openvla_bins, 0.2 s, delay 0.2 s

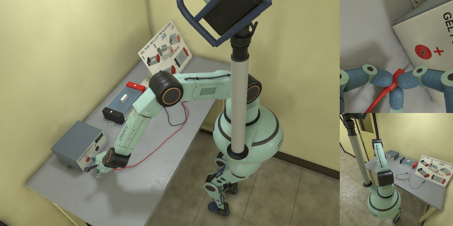R -346 248 1233, -54 27 80, 5 -93 35, 10, tips 0 -14 132, 9 6 131, -12 7 133. Base. Camera 1078, -9 -67 -74

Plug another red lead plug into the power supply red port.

121 123 129 125 136 128 0 128 128 128 128 128 128 128 128 128 128 128 128
